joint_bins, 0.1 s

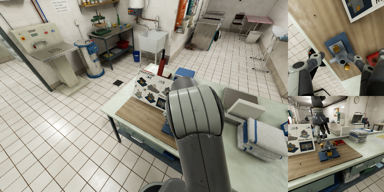R joints -70 37 -37 99 10 62 25, 476 378 193, 0 0 -100, 94 -34 0, 70, tips 0 -48 176, 30 124 157, 0 45 178, -30 124 157. Torso joints 884. Camera -1 212 874, 50 48 -72, 69 -72 0

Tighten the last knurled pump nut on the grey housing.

127 121 130 130 120 131 118 118 128 128 128 128 128 128 128 128 128 128 128 128 128
